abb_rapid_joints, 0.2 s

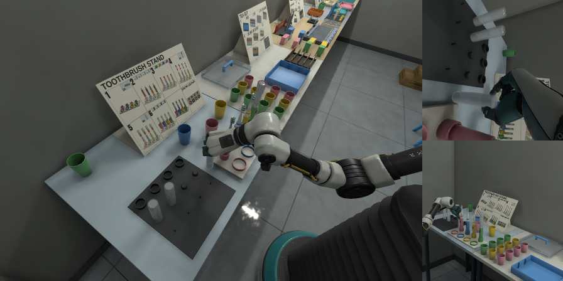R joints 33 1 85 -6 -68 -40, 637 -293 102, 26 -51 -82, 89 46 0, 13, tips 15 27 124, 15 67 125, 6 44 71, -10 40 62, -21 40 56. Torso joints 341. Base. Camera 656 128 643, -2 -65 -76, -100 -6 8
MoveAbsJ [33.2,1.3,85.3,-6.5,-67.7,-40.1], vmax, fine, tool0;
g_MoveTo 13.2;
Set_thumb [14.8,27.3,124.4];
Set_index [15.0,67.1,124.9];
Set_middle [6.1,43.9,70.6];
Set_ring [-9.7,40.3,62.3];
Set_little [-20.9,39.6,55.8];
Set_torso [340.9];
Set_base [0.0,0.0,0.0];

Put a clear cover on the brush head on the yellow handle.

g_MoveTo 0.2;
Set_thumb [15.7,38.2,121.9];
Set_index [16.2,57.3,122.6];
Set_middle [6.1,43.9,67.0];
Set_ring [-9.6,40.3,58.8];
Set_little [-20.8,39.8,53.4];
